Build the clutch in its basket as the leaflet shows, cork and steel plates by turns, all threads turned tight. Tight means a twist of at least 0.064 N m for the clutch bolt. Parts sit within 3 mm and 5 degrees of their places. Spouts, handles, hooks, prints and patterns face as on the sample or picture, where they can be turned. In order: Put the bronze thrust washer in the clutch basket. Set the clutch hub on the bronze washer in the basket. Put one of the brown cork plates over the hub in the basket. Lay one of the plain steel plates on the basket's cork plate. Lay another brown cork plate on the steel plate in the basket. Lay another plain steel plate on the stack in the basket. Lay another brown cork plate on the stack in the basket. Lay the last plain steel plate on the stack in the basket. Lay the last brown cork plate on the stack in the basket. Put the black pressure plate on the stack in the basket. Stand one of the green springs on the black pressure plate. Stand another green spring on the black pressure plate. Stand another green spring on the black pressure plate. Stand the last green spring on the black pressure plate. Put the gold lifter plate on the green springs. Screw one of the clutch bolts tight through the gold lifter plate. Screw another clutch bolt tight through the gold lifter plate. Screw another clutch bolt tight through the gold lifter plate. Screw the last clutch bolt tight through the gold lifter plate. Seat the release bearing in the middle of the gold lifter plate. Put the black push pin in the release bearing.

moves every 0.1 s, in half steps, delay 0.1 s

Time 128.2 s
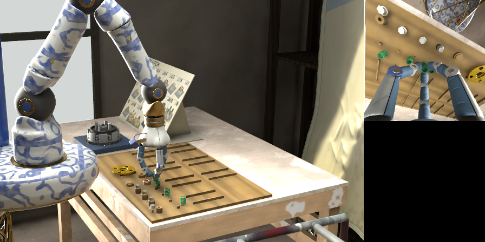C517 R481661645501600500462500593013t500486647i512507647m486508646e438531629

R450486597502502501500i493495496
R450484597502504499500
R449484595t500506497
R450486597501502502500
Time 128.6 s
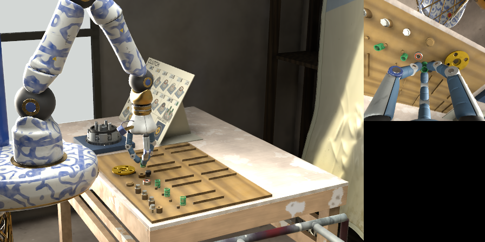C517 R470658666501600500465500594013t500486647i512507647m487508646e433528638

R451486596501504502500
R451486596
R450486597502502501500
R449486595502502501500
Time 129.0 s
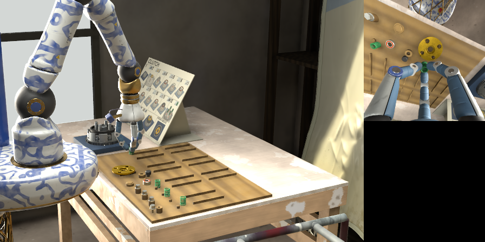C517 R460655686500600500467500594013t500486647i512507647m487508646e429528647

R451484594501504502500
R451484596
R450486597502504499500
R450486597
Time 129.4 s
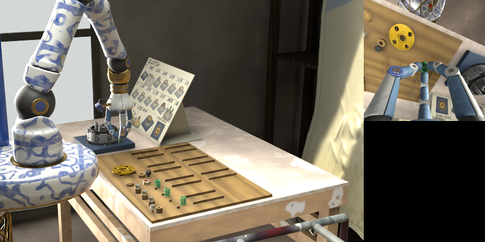C517 R449652707500600500469500595013t500486647i512507647m487508646e428529656

R449484595502504501500e490516551
R451486594501504502500
R450488597
R450492597502502499500
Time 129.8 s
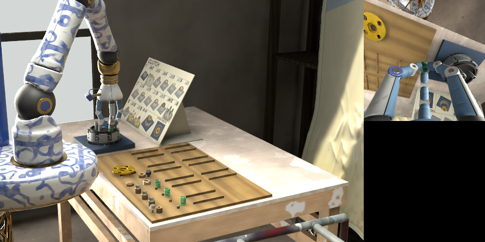C517 R438649727500600500472500596013t500486647i512507647m487508646e426533667

R449494595502502499500
R451496594502502499500
R454500589502504499500
R460504575
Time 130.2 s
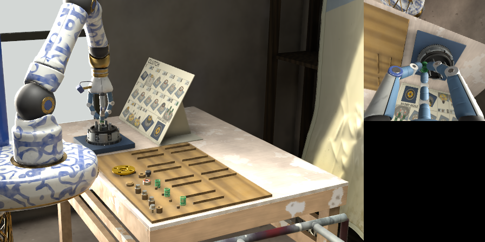C517 R427648748500600500474500596013t500486647i512507647m487508646e425540680

R472510552
R487518527
R497518509
hold
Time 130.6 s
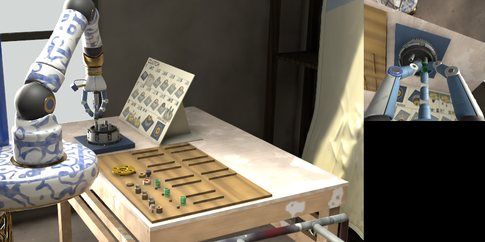C517 R421650760500600500475500597013t500486647i512507647m487508646e423547689

hold
R500498500
hold
hold
hold
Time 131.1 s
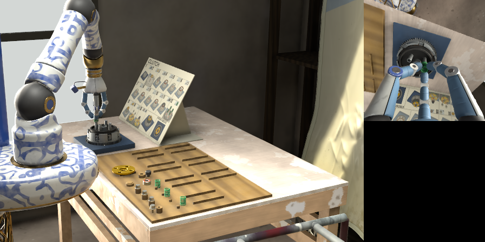C517 R421651760500600501475500597013t500486647i512507647m487508646e423547689

hold
R500500500501500502500
R501498502499500502500
Ri494494496m506497497
R501500502
R500504500
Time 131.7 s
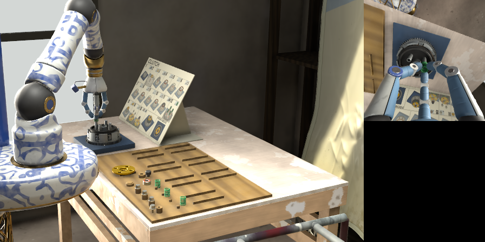C517 R421651760499600500475500597013t500486647i512507647m487508646e423547690

R500508500
R500510500
R500510500
R500510500
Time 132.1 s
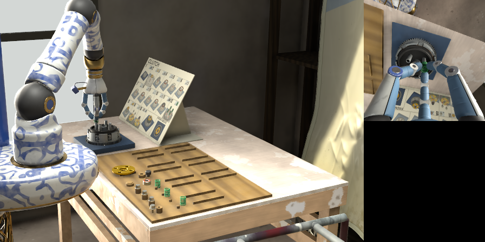C517 R421652761499600500475500597013t500486647i513507647m487508646e423548690

R500510500
R500512500
R500512500
R500510500
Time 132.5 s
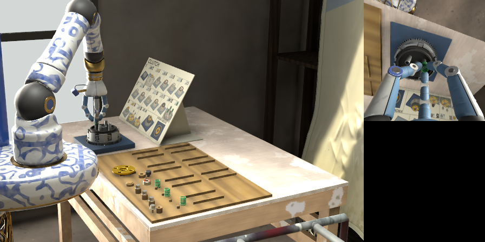C517 R421655761499600500475500597013t500486647i513507647m487508646e424549691

R500510500
R500510500i493495496m504496498
R500510500
R499508498
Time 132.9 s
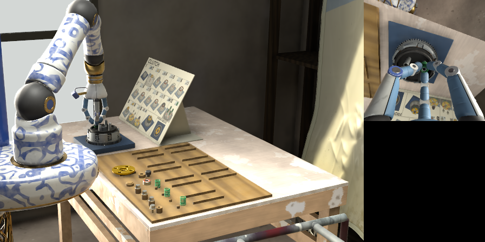C517 R421657761499600500475500597013t500486647i513507647m487508646e424550692

hold
R500500500t500503499i497497499m503498499
Rt500501500i500499500m501500500
Rt500499500i501500500m499501500
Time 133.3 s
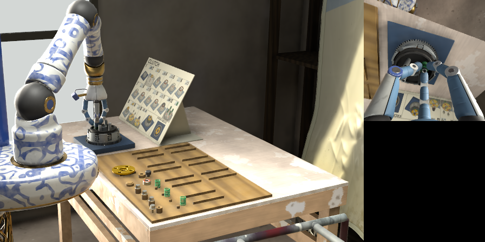C517 R421658761499600500475500597013t500486647i512507647m486508646e424551692

Rt500498500i501501500m498501500
Rt500498499i502501499
Rt500498500m498501500
Rt500498500i502501500m499500500
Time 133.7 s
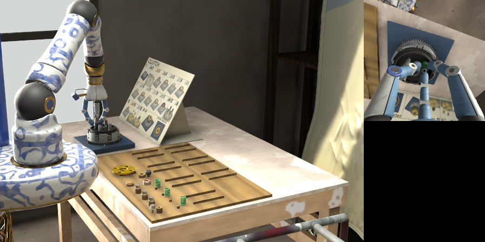C517 R421658761499600500475500597017t500484647i514508647m485509646e424551692

hold
Ri501501500
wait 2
R500486500
R503474495
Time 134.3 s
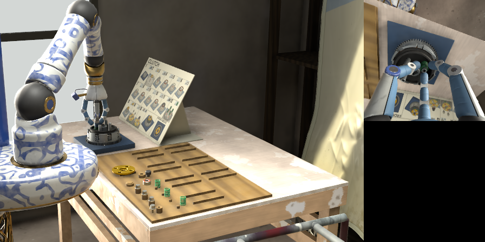C517 R421658761499600500475500597021t500482647i516509647m484509646e424551692

R515468473
R531472449t500497500i502501500m498502500
R546482424t500495500i504502500m496503500
R556494408
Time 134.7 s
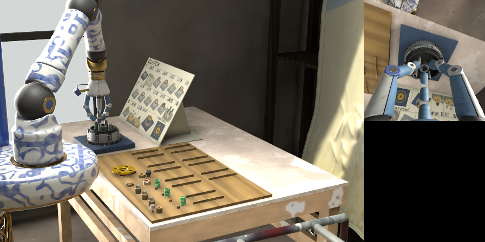C517 R425652753499600500475499597023t500480647i517510647m483510646e425545687

R558500401
R559504403i501501500
R559506403
R559508403
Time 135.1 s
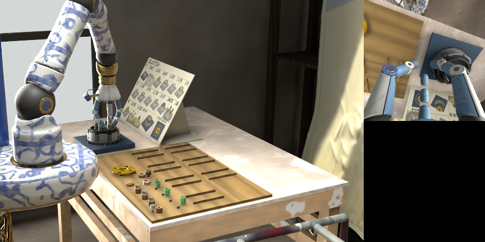C517 R438652733499600501475499597030t500477647i520511647m480512646e428537673

R558508401
R559508403
R557510404
R556510402
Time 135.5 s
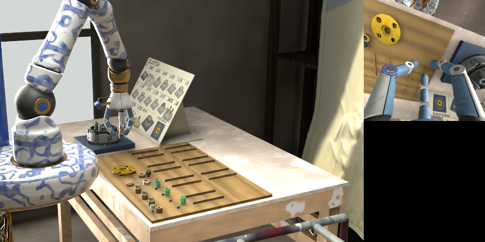C517 R450654712499600501475499597030t500477647i520511647m480512646e430532661

R559508403
R559508403
R559510403
R559510403
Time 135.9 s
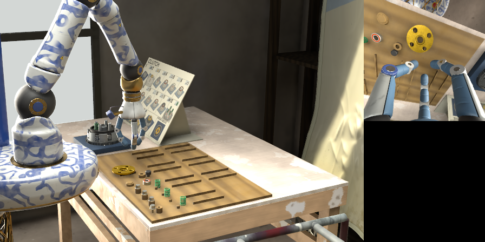C517 R462656691499600501475499597030t500477647i520511647m480512646e433530651

R557508404
R556508402499502498500
R558508401
R559508403
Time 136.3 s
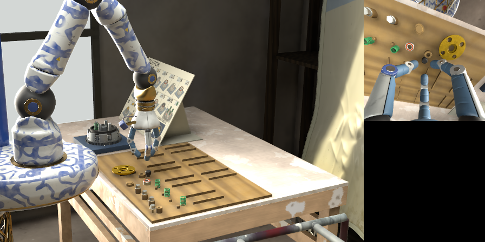C517 R475658670499600501476499597030t500477647i520511647m480512646e436530641

R559508403
R557510404
R557510404
R557510404
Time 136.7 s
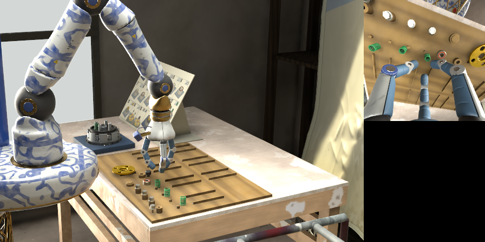C517 R487660649499600501476499597030t500477647i520511647m480512646e441532631

R559508403
R555508406
R547512421
R536516439
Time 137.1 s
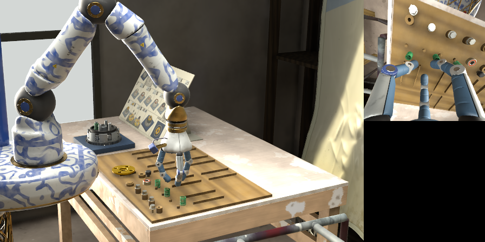C517 R499663629499600501476499597030t500477647i520511647m480512646e447537621

R522522462
R509526483
R503518497
hold
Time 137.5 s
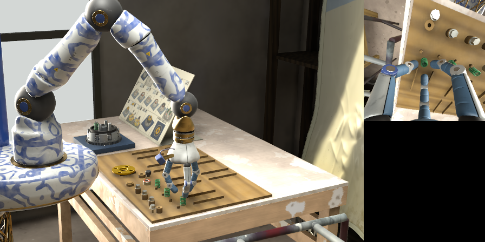C517 R503667622500600501476499597030t500477647i520511647m480512646e451541616

hold
hold
hold
R499508498
R499516498500498500500
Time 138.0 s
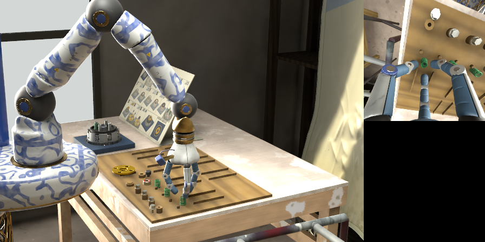C517 R503668622500600501476499597030t500477647i520511647m480512646e452542616

R500522500
R500520500
R498512501
hold
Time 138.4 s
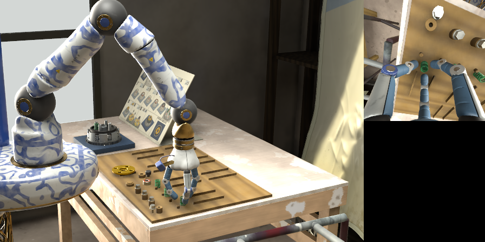C517 R503672622500600501475499597030t500477647i520511647m480512646e454544616

R500500500
Rt500504500i498499500m502499500
Rt500506500i496498500m504498500
Rt500506500
Rt500506500i496497500m504498500
